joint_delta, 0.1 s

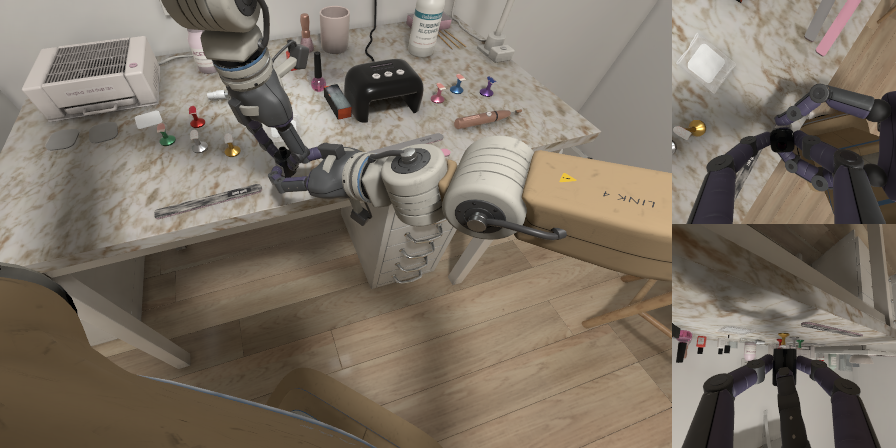R joints 94 -13 -106 76 -10 -10 6, 399 275 63, 18 89 -42, -98 20 0, 19, tips 0 -17 145, 0 19 146. L joints -36 141 52 123 -62 16 -113, 397 278 78, 20 -4 -98, -20 -98 0, 19, tips 0 17 145, 0 -19 146. Torso joints 313. Camera 112 36 411, 52 27 -81, 47 -88 0

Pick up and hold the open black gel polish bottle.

R503504502509498496502485t500524488i500463480 L500500500500500500500485t500476488i500537480
